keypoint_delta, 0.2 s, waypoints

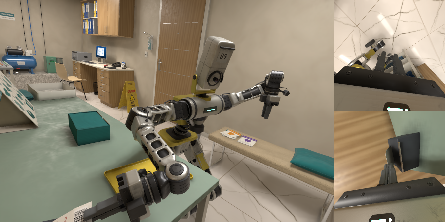R -130 354 306, -89 28 -35, 26 96 10, 0. L 559 284 932, 0 100 -1, -10 -1 -99, 20. Base. Camera 476, 3 31 95, 100 -10 0

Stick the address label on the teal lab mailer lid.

R525460511498496499500504500 L500500500 B500500500
